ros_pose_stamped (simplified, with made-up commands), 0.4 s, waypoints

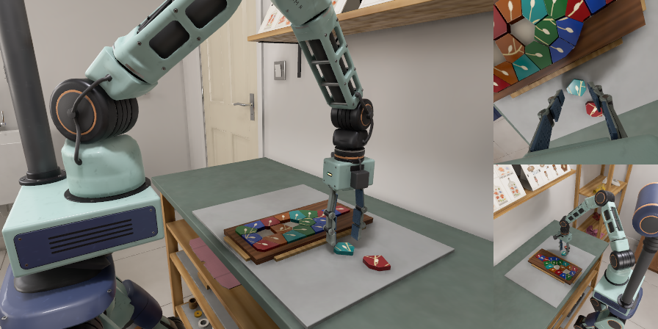R 507 -141 57, 0 0 -100, 98 -18 0, 57. Base. Camera -7 -606 419, 46 84 -27, 87 -49 -3
pose: {position: {x: 0.5075, y: -0.1406, z: 0.0573}, orientation: {x: 0.769, y: 0.639, z: 0.000, w: 0.001}}
gripper: {position: 0.0575}
base: {forward: 0.0000, left: 0.0000, turn_left: 0.000}

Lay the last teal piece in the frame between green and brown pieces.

pose: {position: {x: 0.5082, y: -0.1401, z: 0.0377}, orientation: {x: 0.769, y: 0.639, z: -0.001, w: 0.001}}
base: {forward: -0.0001, left: -0.0001, turn_left: 0.000}
